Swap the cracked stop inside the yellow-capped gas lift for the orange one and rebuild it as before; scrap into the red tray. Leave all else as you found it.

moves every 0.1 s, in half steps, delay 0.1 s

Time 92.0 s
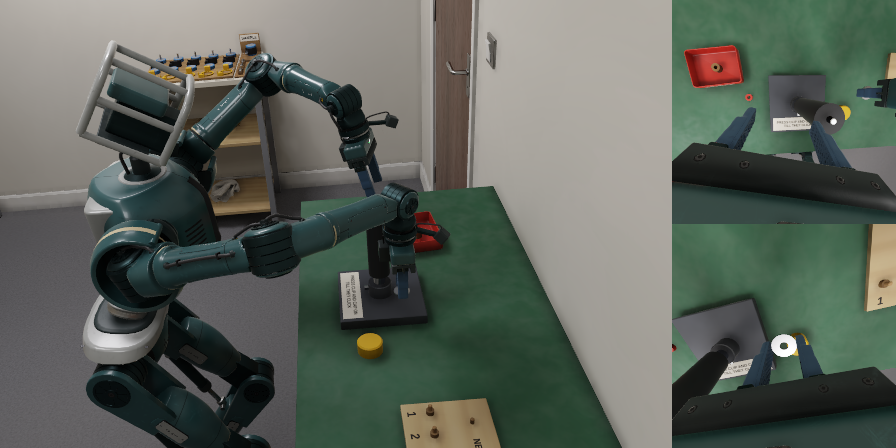C532 R516715532500600501503501400033e459655483 L507686588524597492482497402076e445635649

R494404523 L514528568507478528500e514518499
R492406533 L514544568505478525500e516522501
R487416546 L512568557504482521500e519532508
R482430562 L510590545504488513500e518540514
R479452579 L509604530503494507500e515542515
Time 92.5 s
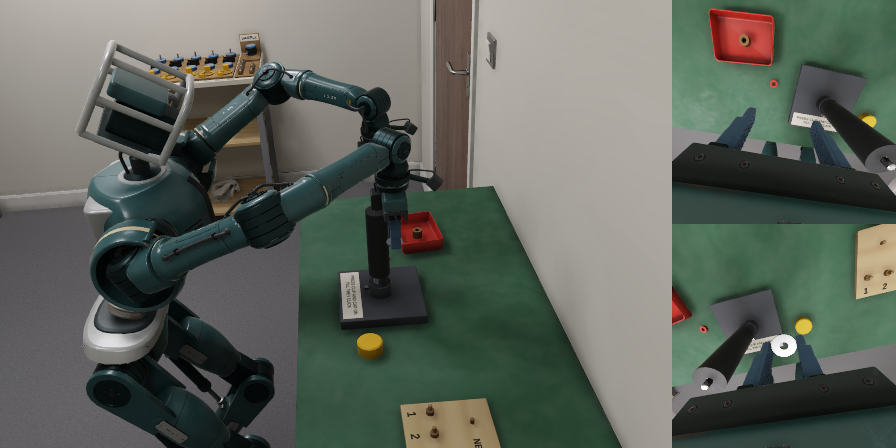C532 R513691541499600501503501400033e457645490 L511698605502600499501499400076e449641650

R477472589 L505606519e515542515
R476486593 L503608515e514542515
R477496589 L503608515e514544511
R480502572 L504606513e515546507
R486502550 L502600511e513546505
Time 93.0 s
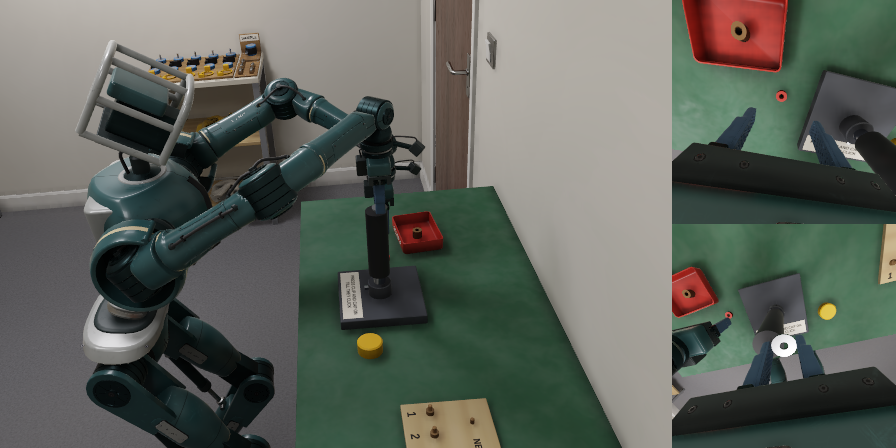C532 R507685565499600500503500400033e457641508 L512727610500600500503500400076e453653653

R493500525 L501580506e510538502
L500558502e509528498
L500528500e504514499
L500508500e500502500
hold
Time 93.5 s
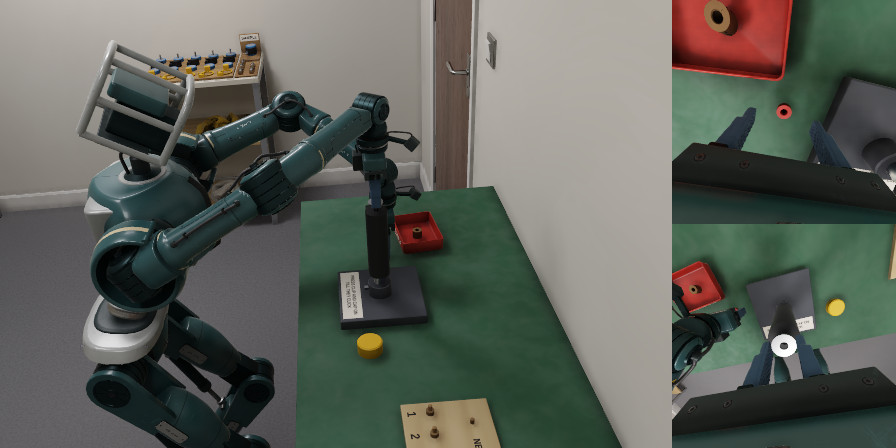C532 R506685569499600501503501400033e457642513 L513743611500600500503500400076e456662653

hold
R500506500 L502498500500500500468
R500512500
R500514500 L500500500
R500512500
hold
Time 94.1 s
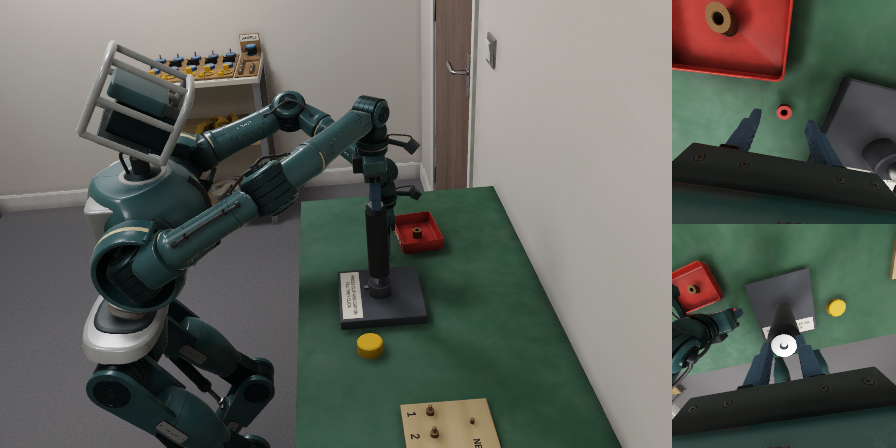C532 R506687569499600501503501400033e458642512 L513743611501600500503500400057e456662653

R500504500 L500500500
hold
hold
R500508500 L500520500
R500516500 L500538500e506528501
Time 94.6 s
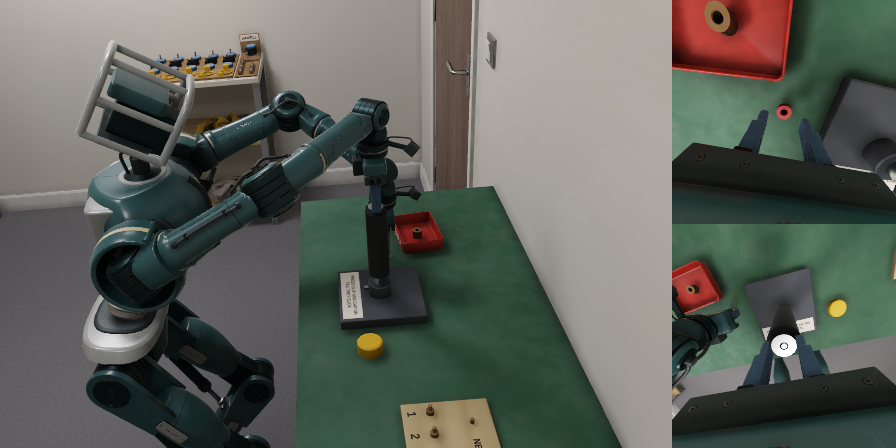C532 R506688569499600501503501400033e458643512 L513743611501600500503500400044e456662653

L500542500e505536505
R500504500 L500532500
L498520500
hold
hold
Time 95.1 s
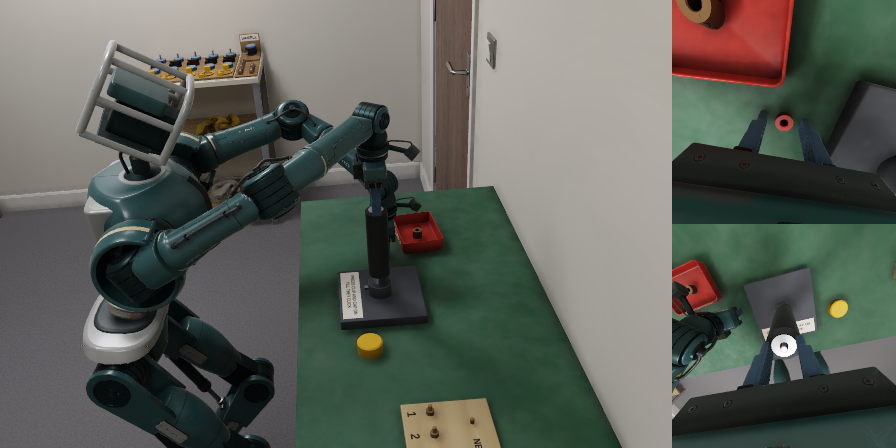C532 R506690569499600501503501400033e458643511 L513752611500600500503500400044e457669653

hold
R500500500500500500540 L500500500500502500460
R500500500500500500540 L500500500500502500460
R500500500500500500540 L500500500500500500460
R500500500500500500534 L500500500500498500467
hold
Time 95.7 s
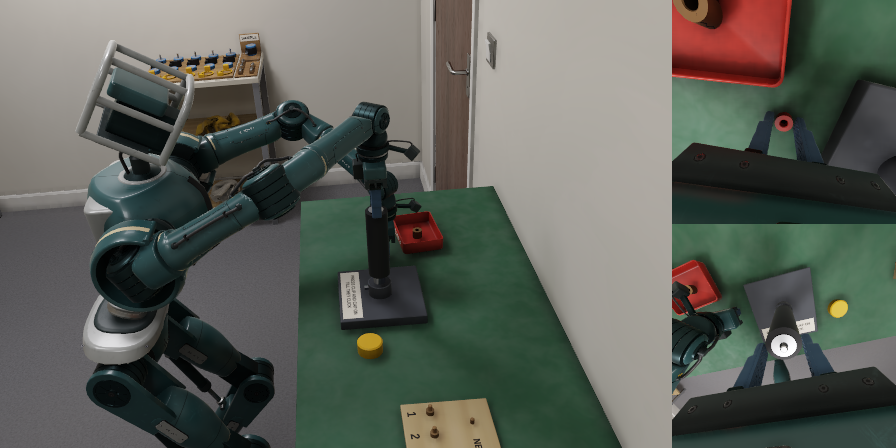C532 R506690569499600501503501400053e458643511 L513752611501600500502500400024e457669653

hold
hold
hold
R500488498 L500486500
R499466494 L500464500
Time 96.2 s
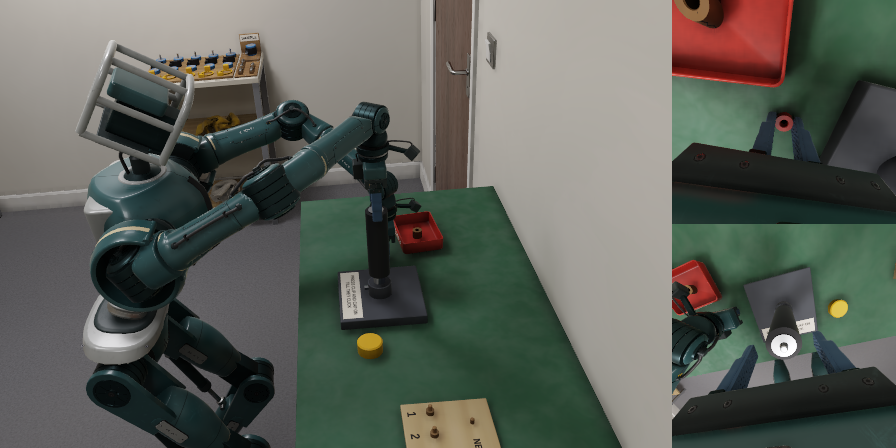C532 R506690569499600501503501400078e458643511 L513752611501600500503500400023e457669653

R493460470 L500440498
R486476432 L501422496
R484496403e484480403 L500410490
R481504395 L499402484
R480516401 L497402481
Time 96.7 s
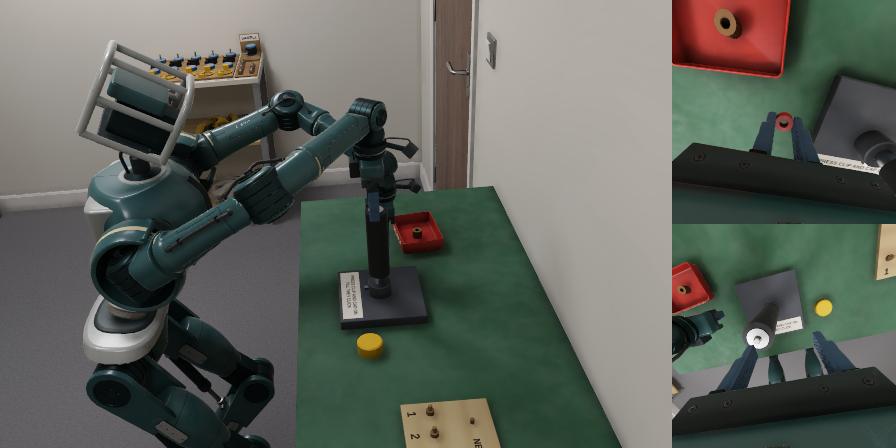C532 R504684556499600501503501400078e456639499 L513735610501600500503500400023e455661655

R481534407 L497402481
R484558422 L499402482e489454484
R489580441 L499400482e488454479
R493592460 L497402481e490460476
R495600473e504534470 L498402477e493464472
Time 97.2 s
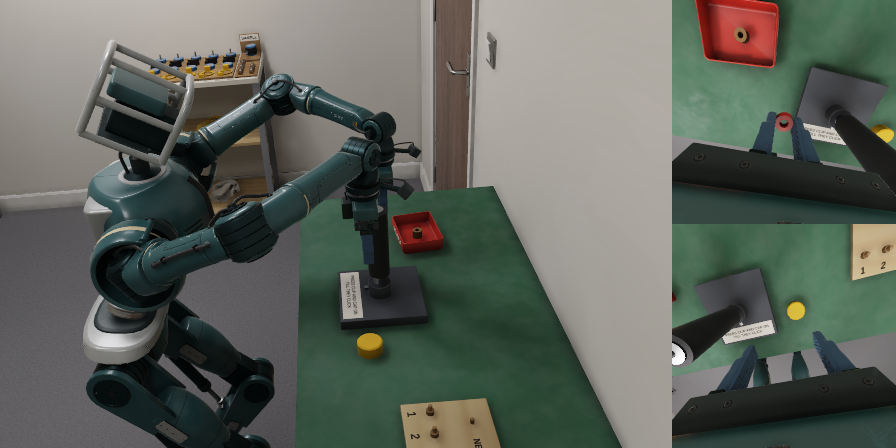C532 R499696534500600501503501400078e451643476 L512708605501600500503500400023e452649651

R496602479e506534479 L496410465e496466465
R495604481e508538481 L494418448e499468451
R495600481e509540485 L491440429e503476442
R497598483 L488458412e506482434
R498586487 L487480406e509490430
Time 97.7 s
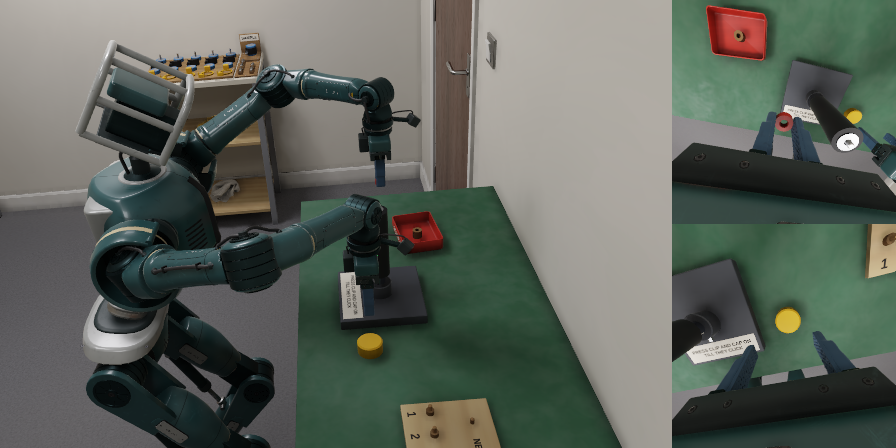C532 R498724527500600500503500400078e452654469 L510685593500600500503500400023e452640640

R499566494 L487494406e507498432
R498542498 L487500416e506502438
L491502437
R500502500 L495500462
L497500483
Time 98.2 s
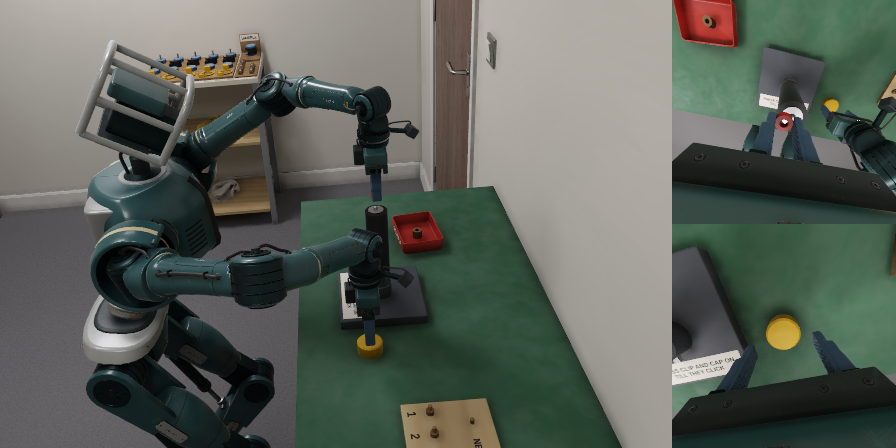C532 R498739525500600500502500400078e454660469 L507682570500600500503500400023e454639622

hold
hold
hold
hold
L500510500
L500518500
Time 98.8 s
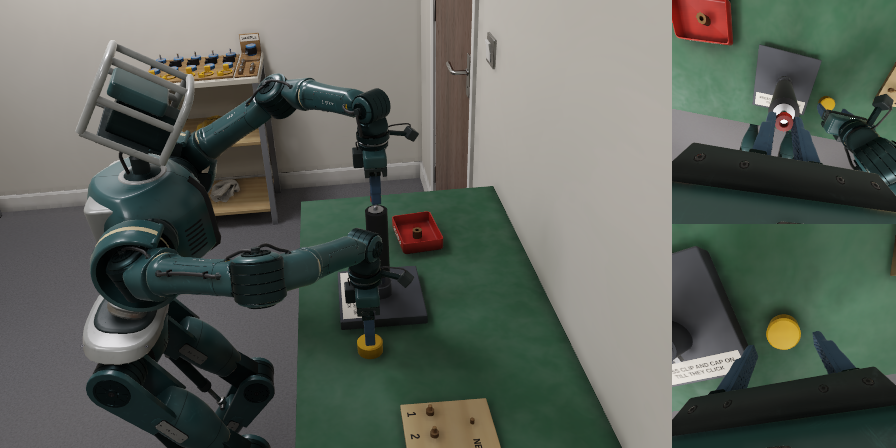C532 R498739526500600500502500400078e454660469 L506682568500600500503500400023e454639621

L500520500
L500514500
L500508500
hold
hold
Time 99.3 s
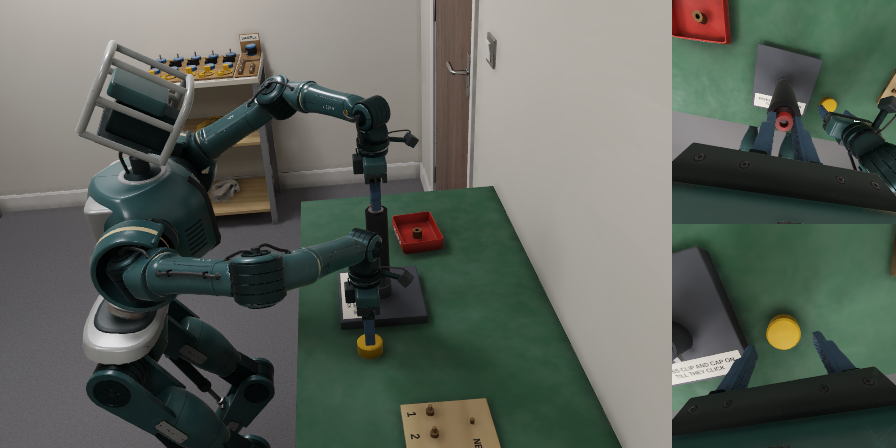C532 R498739526500600500502500400078e454660469 L506686568500600500503500400023e455640622

hold
R500520500 L500508500
R502538500 L500514500
R502546500 L502516502
R502544500 L502520502
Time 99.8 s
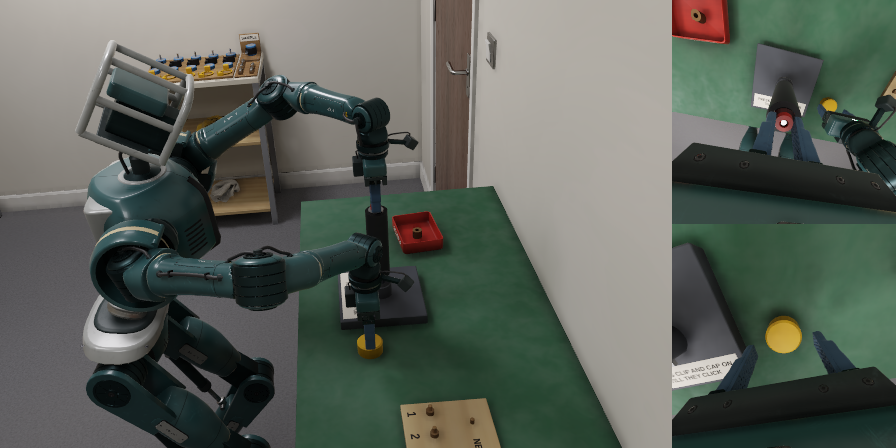C532 R498743526500600500502500400078e455662469 L506687568501600500503500400023e455641622

R500542498
R502536500 L500520500
R500522500
R502508500
hold
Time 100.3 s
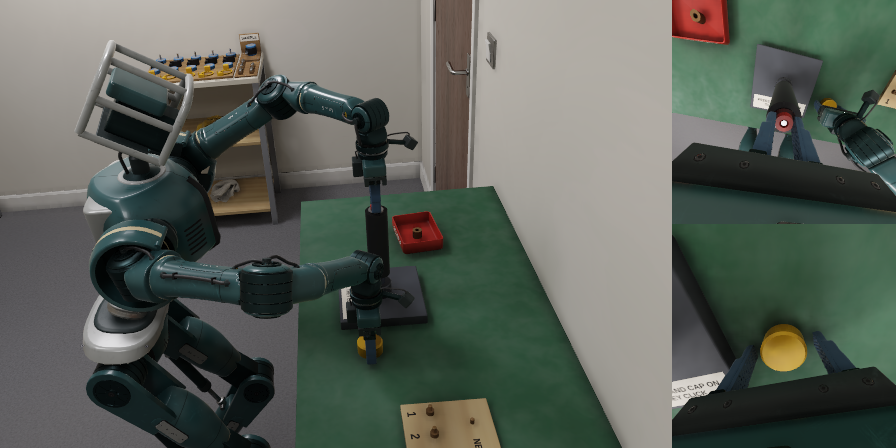C532 R498753526500600500502500400078e457667470 L506688568501600500503499400023e455641623

hold
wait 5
L502510500
L502500500
R502500500 L502496500
L502494500
